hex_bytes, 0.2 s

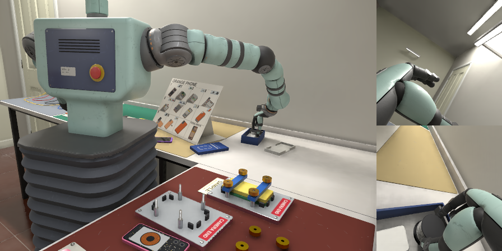R 325 352 1209, -16 99 -1, -19 -2 98, 22, tips 13 16 104, 13 63 105, 5 38 53. L -451 -98 1413, 8 -11 99, 90 44 -3, 81, tips 13 10 103, 18 -89 104, 3 -89 105. Base. Camera 386, 1 27 96, 100 -2 0

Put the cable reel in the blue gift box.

7FB7FF834800800800E9C800800800800800800800800800800800800800800800000800800800800800800800800800800800800
